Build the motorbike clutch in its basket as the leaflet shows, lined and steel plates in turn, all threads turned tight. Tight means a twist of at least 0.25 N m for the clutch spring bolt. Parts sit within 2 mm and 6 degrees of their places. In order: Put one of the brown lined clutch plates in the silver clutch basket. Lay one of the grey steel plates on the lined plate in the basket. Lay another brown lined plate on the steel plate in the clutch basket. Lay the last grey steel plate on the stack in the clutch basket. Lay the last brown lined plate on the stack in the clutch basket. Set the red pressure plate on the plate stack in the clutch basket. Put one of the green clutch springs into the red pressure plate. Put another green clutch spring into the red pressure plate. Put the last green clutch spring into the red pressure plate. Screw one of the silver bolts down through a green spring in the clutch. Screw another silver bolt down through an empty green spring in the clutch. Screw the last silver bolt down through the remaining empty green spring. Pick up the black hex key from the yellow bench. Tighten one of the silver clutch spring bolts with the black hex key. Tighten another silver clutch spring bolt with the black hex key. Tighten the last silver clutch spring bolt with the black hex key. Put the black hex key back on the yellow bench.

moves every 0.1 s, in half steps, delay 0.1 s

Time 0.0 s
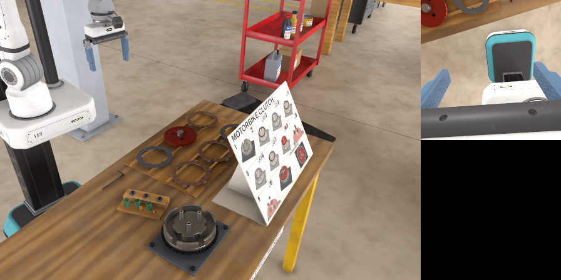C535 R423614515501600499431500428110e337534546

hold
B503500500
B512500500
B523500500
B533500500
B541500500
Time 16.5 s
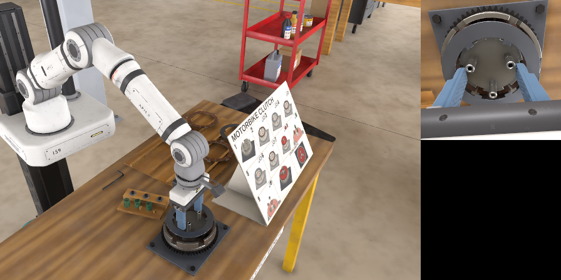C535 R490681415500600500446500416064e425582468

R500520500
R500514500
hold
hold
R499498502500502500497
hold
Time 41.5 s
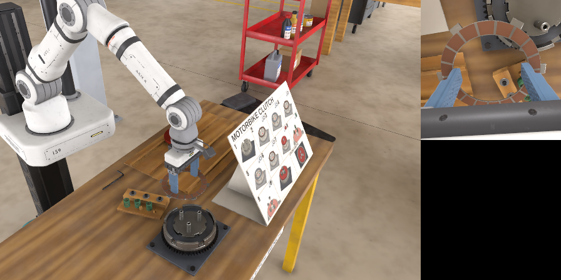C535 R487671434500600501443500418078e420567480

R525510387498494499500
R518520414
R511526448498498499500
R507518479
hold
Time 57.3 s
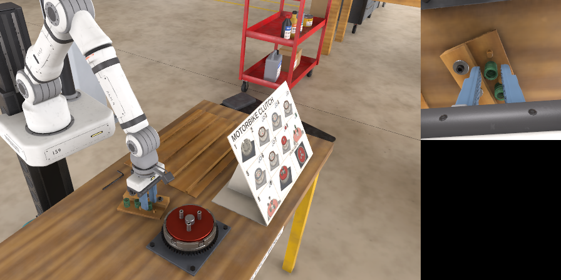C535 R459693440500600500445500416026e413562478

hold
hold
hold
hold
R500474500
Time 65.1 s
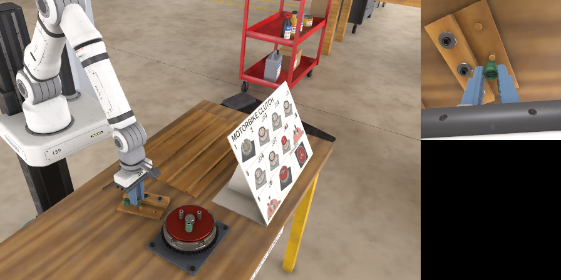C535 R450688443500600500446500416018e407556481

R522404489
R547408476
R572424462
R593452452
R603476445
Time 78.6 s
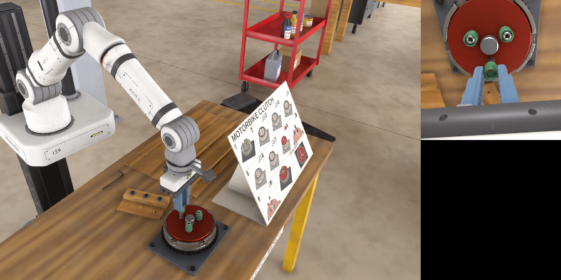C535 R485672419500600500446500416018e420572472

R498500499
R498500499
hold
R501500498
hold
R502502501
hold
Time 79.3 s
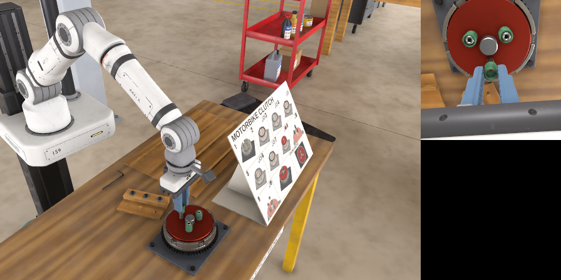C535 R485672419500600500446500416018e420573472

R499502502
R497506501
R498510499
R500512500
R500510500
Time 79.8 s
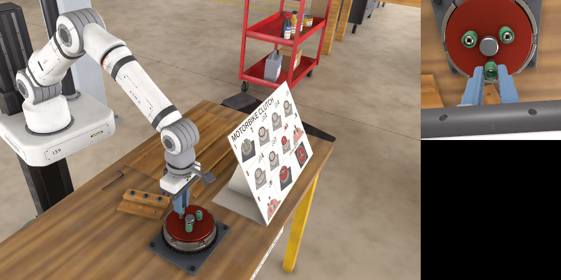C535 R485674419500600500446500416018e421573472

R499510502
R499512502
R500512500
R500512500
R500508500
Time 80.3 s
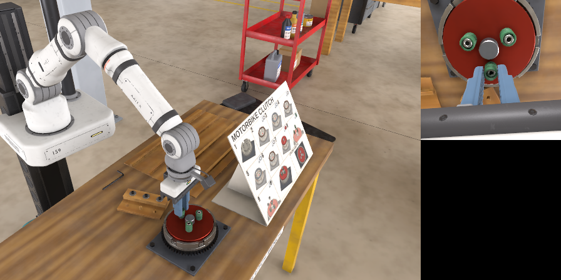C535 R485677419500600500446500416018e422575471

R500504500500500500510
R500500500500500500508
hold
hold
hold
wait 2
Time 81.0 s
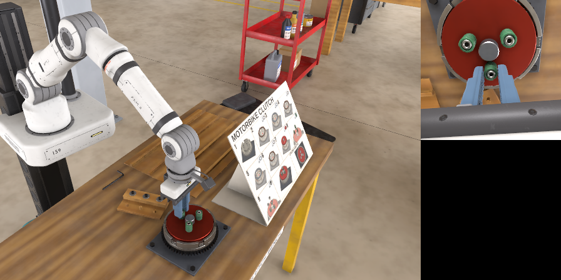C535 R485678419500600500446500416026e422575471

hold
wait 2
R495476507500492500500
R489454517500478500494
R476454538501450498500
R461472558501424498500
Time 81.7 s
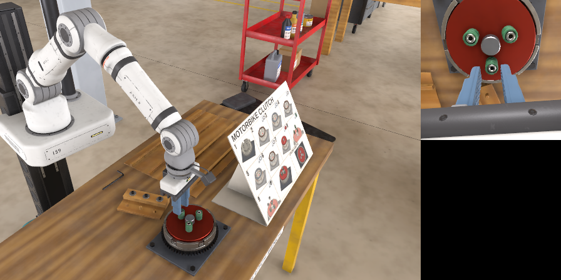C535 R483672421500600500455500411026e418569474

R455488568500408500500
R453496572500404500500
R454508570500402500500
R453522567500404500500
R457552562502416501500
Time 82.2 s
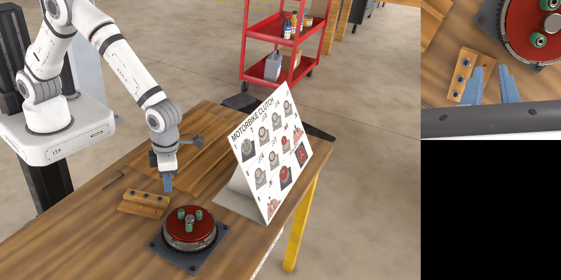C535 R472671439500600499537499407020e411557485

R466576551502430501500
R481580531502458501500
R492562514500482500500
R497534503
hold
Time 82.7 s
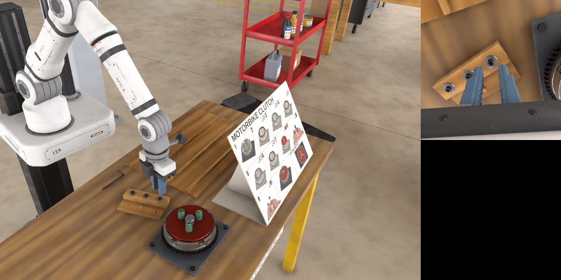C535 R466688448500600500572500431020e415560484

hold
hold
R502512501
R502524501
R500528500
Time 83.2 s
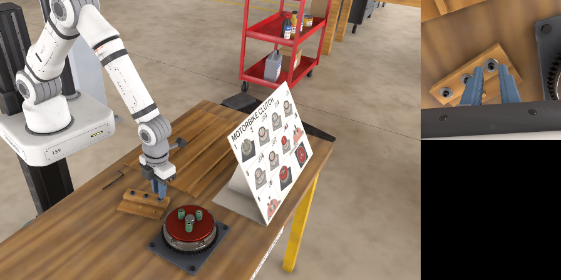C535 R466691448500600500572500430020e416562483

R500520500
R500510500
R500504500
hold
R500500500500500500480
R500498500
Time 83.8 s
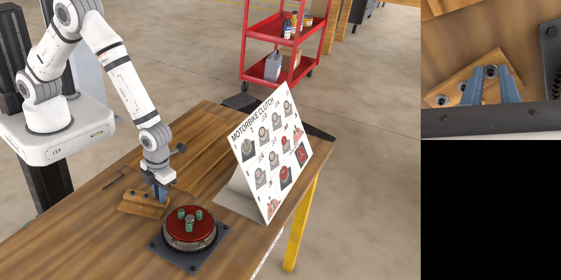C535 R466694448500600500572500430020e417563482

hold
hold
hold
hold
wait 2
R500476500
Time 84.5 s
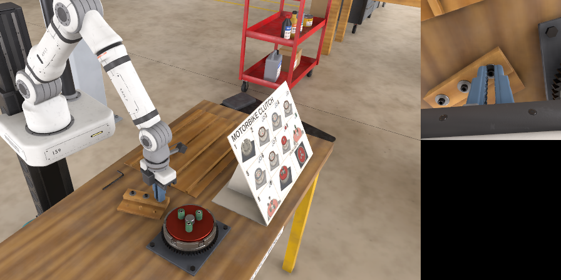C535 R466694448500600500572500430009e417563482

R501448498500498500500
R505418493500492500500
R512402481500480500500
R526404459500458500500
R539418436500438500500
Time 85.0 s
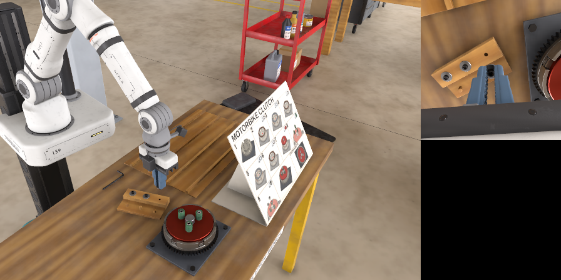C535 R469673443500600500582500443009e410556486

R548450420502422501500
R553478414501414498500
R556494411501412498500
R554500410499412497500
R553506414499414497500
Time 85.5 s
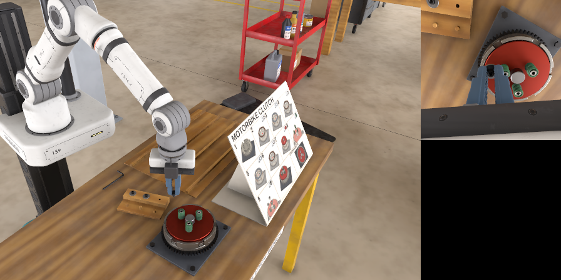C535 R482666421500600500599500514009e417568475

R547512422499422497500
R534518443500442500500
R522524463500462500500
R511520483498480499500
R504514495
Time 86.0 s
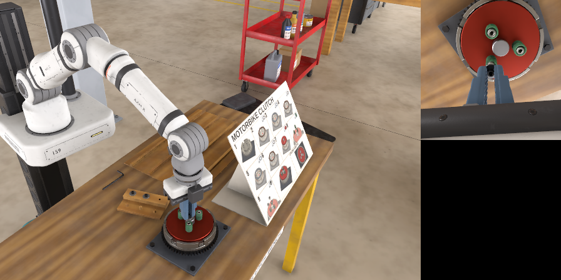C535 R490671408499600500582500557009e424582466

hold
hold
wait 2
R497500501
R497502501
R497506501
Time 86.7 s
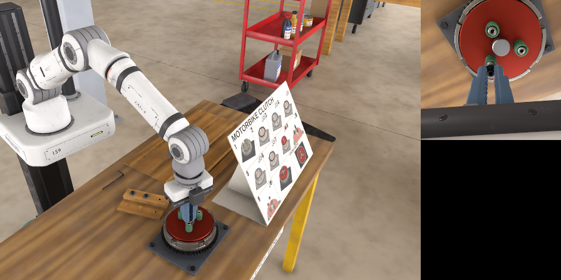C535 R490672408500600500582500557009e424582466

R500510500
R500512500
R500512500
R500510500
hold
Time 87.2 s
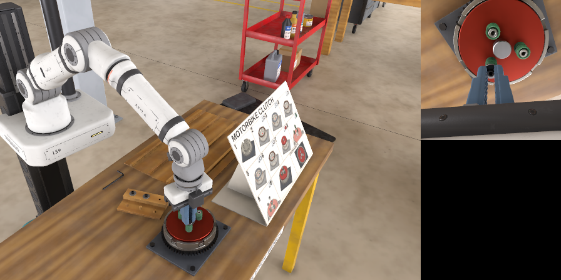C535 R490674408500600500582500557009e424583466

hold
R500502500500550500500
R500502500500600500500
R498502499500622500500
R498502499499624502500
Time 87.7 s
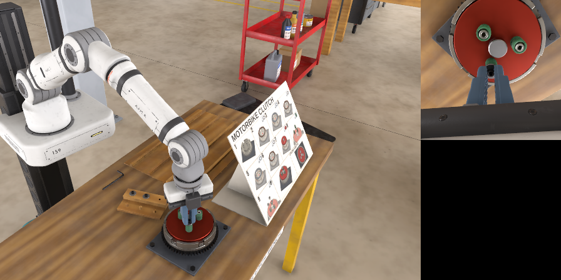C535 R490675408500600500599500516009e424583466

R498502499499626502500
R498502499499626502500
R498502499499626502500
R498502499499624502500
R498502499501624503500
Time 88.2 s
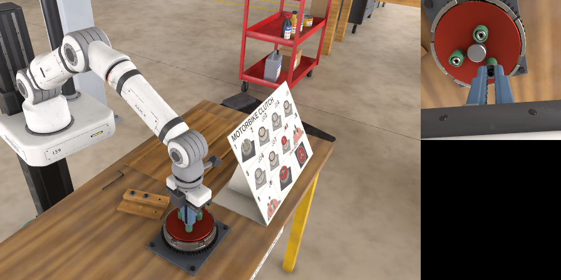C535 R490675408500600500557500418009e424583466

R498502499501624503500
R498502499499624502500
R498502499499624502500
R498502499499624502500
R498502499499626502500
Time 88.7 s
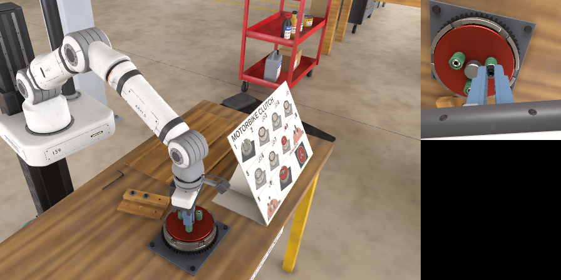C535 R490675408500600500451500413009e424583465

R498502499499626502500
R498502499499624502500
R498502499499624502500
R498502499499624502500
R500502500500624500500
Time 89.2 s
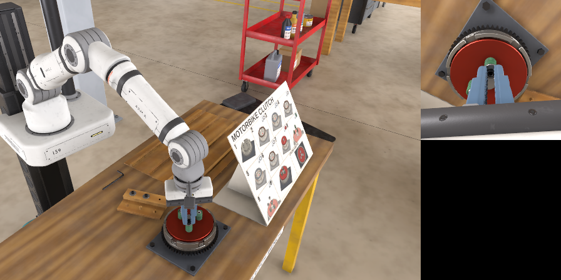C535 R490675408500600500400500506009e424583465

R500502500499624502500
R500502500499624502500
R500502500499624502500
R500502500500626500500
R500502500500626500500
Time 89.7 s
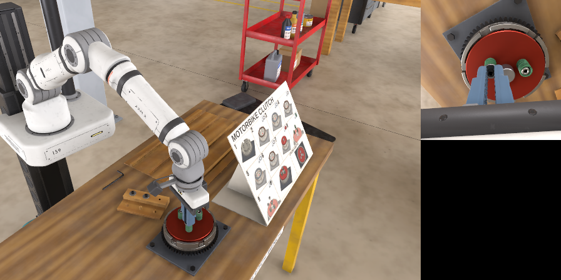C535 R490675408500600500462500593009e424583465

R500502500499624502500
R500502500499616502500
R500502500499574502500
R500502500500530500500
hold
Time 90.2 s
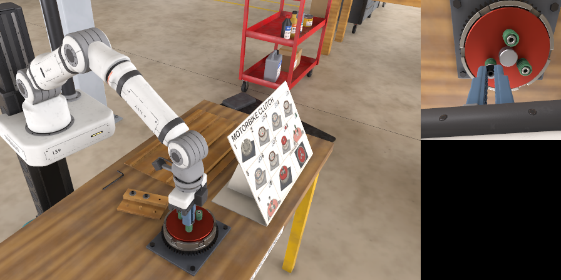C535 R490675408500600500548500588009e424583465

hold
R500502500500498500520
hold
hold
hold
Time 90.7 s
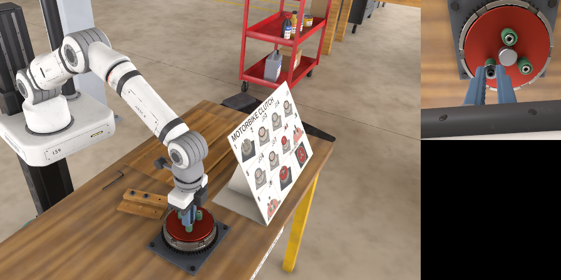C535 R490675408500600500549500587022e424583465

hold
hold
R500500500500492500500
R500500500500450500500
R500500500500404500500
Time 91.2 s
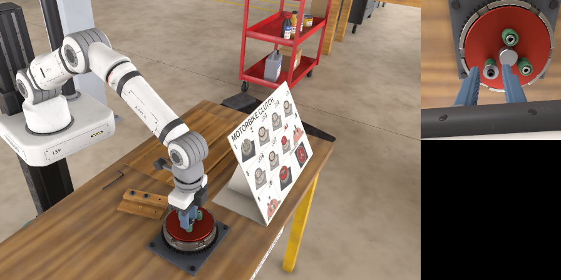C535 R490675408500600500536500593029e425584465

R500500500499380497500
R500500500501376498500
R498500499501376498500
R500500500501376498500
R499500502501376498500
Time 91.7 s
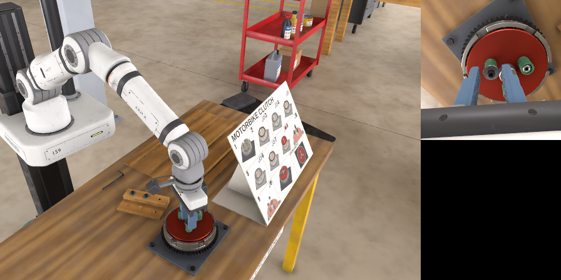C535 R490676408500600500433500574029e424583465

R499500502500376500500
R500500500500374500500
R500500500500374500500
R500500500501376498500
R500500500501376498500
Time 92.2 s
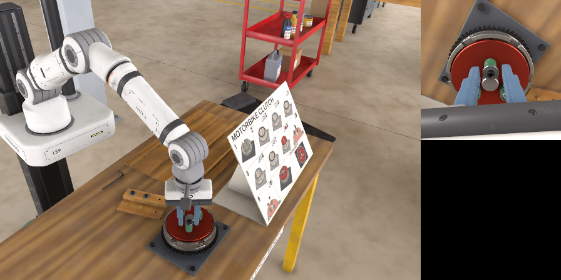C535 R490676408500600500404500472029e425583465

R498500499501376498500
R498502499500376500500
R500500500500376500500
R501500503500374500500
R499500502501374498500
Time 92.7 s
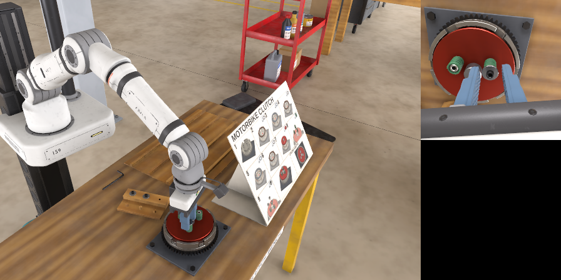C535 R490676408500600500484500401029e425584465

R500500500501376498500
R500500500501376498500
R500502500500376500500
R498500499500376500500
R500500500501384498471
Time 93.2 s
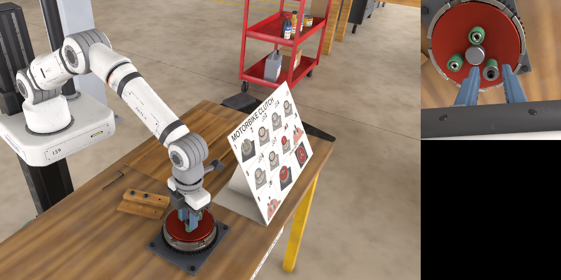C535 R490676408499600500582501443029e425584465

R500500500501424498500
hold
hold
R500500500498508499500
R500500500500550500500
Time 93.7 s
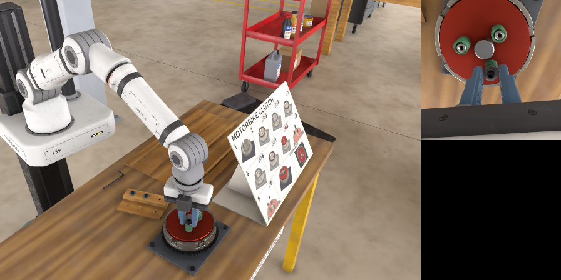C535 R490676408500600500596500471020e425584465

R500500500500596500500
R500500500499620502500
R500500500499624502500
R500500500499624502500
R500500500500624500500
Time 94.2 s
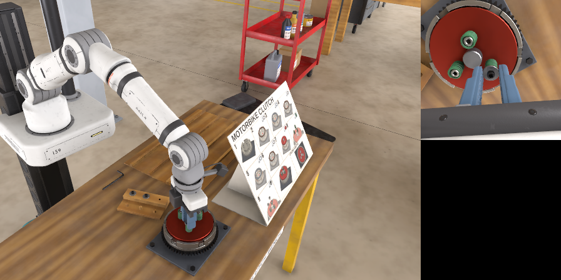C535 R490676408500600500528500404020e425584465

R500500500500624500500
R500500500499626502500
R500500500499626502500
R500500500499624502500
R500500500499624502500
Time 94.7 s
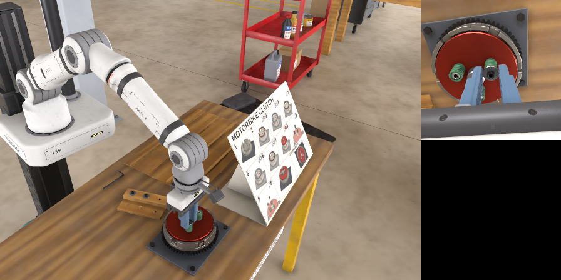C535 R490676408500600500425500433020e425584465

R498500499499624502500
R498500499499624502500
R498500499499626502500
R498500499499626502500
R498500499499624502500
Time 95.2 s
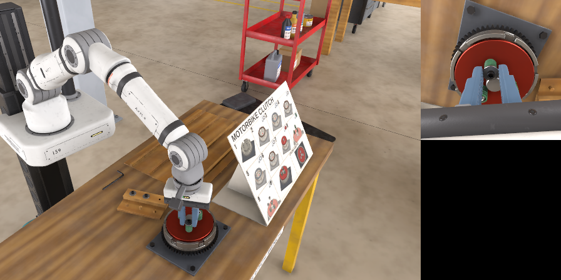C535 R490676408501600500408501539020e424583465

R498500499499624502500
R498500499501624503500
R498500499501624503500
R498500499499626502500
R498500499499626502500
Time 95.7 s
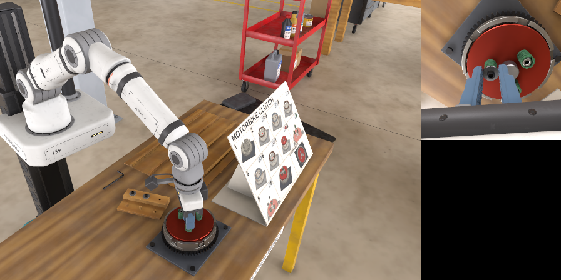C535 R490676408500600500495500600020e425584465

R498500499499616502500
R498500499499574502500
R498500499499530502500
hold
hold
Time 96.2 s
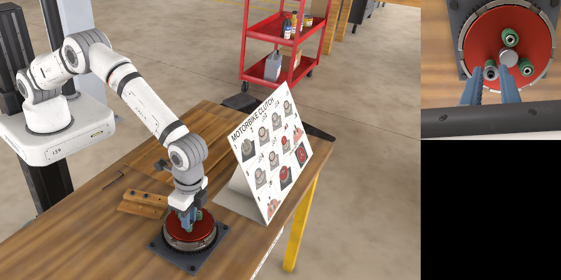C535 R490676408500600500549500587020e425584465

R498500499500498500510
R498500499500498500509
hold
hold
R501500503500492500500
R501500503500450500500
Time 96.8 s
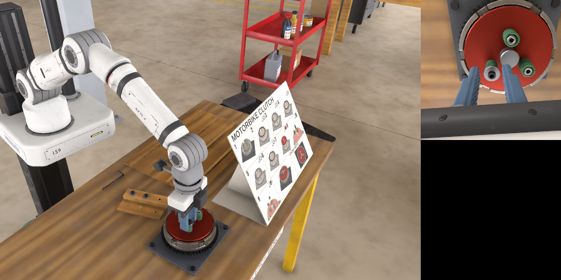C535 R490677408500600500547500588029e425584465

R500498500500404500500
R500498500501380498500
R500500500501376498500
R500500500501376498500
R500500500500376500500
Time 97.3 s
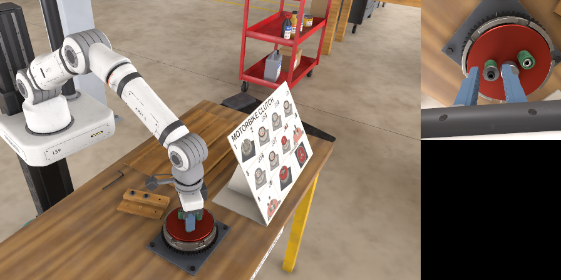C535 R490677408500600500451500587029e425584465

R500498500500376500500
R499500502501376498500
R499500502501376498500
R498500499501374498500
R500498500500374500500
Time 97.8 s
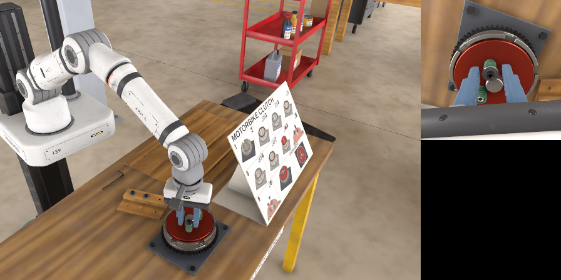C535 R490677408500600500400500494029e425584465

R500498500500376500500
R500498500500376500500
R500500500501376498500
R500500500501376498500
R500500500501376498500
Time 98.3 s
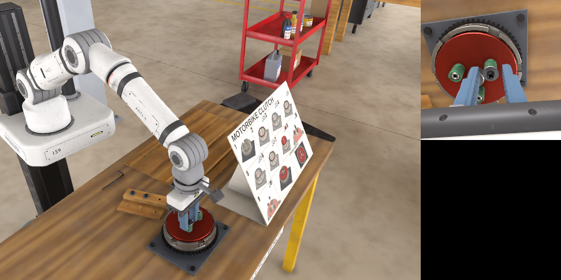C535 R490677408500600500462500407029e425584465

R500498500500374500500
R498500499500374500500
R499500502500376500500
R499500502501376498500
R500498500501376498500
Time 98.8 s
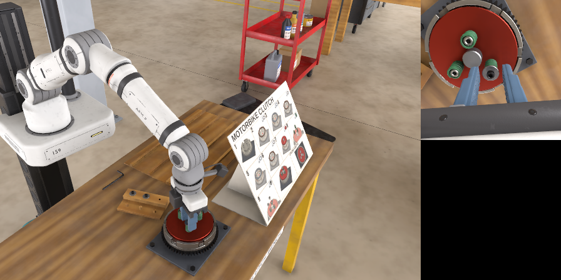C535 R490677408500600500567500426029e425584465

R498500499501384498471
R500500500500426500500
R500500500500470500500
hold
R499498502500508500500
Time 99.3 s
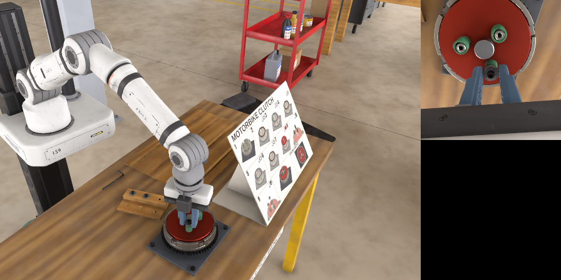C535 R490677408500600500596500473021e425584465

R499498502498552499500
R499498502498596499500
R500498500500620500500
R500498500500624500500
R500498500500624500500
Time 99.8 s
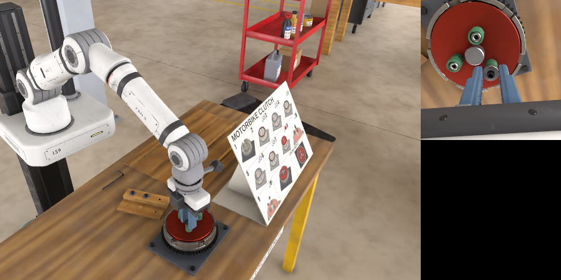C535 R490677408500600500548500412020e425584465

R500498500499624502500
R500498500499624502500
R500498500500626500500
R500500500500626500500
R500500500500624500500
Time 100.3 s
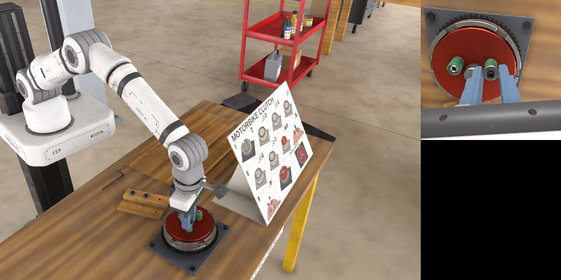C535 R490677408500600500442500419020e425584465

R500500500499624502500
R501500498499624502500
R499500497499624502500
R499500497499626502500
R499500497499626502500
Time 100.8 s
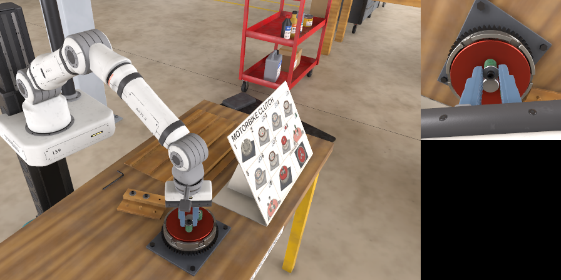C535 R490677408500600501401500517020e425584465

R498500499499624502500
R498500499499624502500
R498500499499624502500
R498500499499624502500
R498500499499626502500
